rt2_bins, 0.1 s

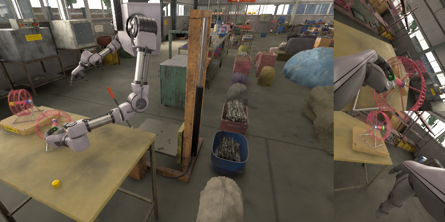R 378 -440 146, 0 0 -100, 100 0 0, 71, tips 15 -12 123, 26 104 124, 5 44 74, -11 40 67, -27 38 60. L 536 141 107, 4 -100 0, -96 -4 27, 21, tips 15 -28 124, 22 -64 126, 5 -64 125, -12 -41 60, -27 -39 54. Base. Camera 343 1063 625, -39 -78 -49, -89 45 -1

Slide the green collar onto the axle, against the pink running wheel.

0 128 128 128 128 128 128 66 128 128 128 128 128 128 128 128 128 128 128 128 128 128 128 128 127 128 128 128 128 195 128 128 128 128 128 128 128 128 128 128 128 128 128 128 128 128 128 128
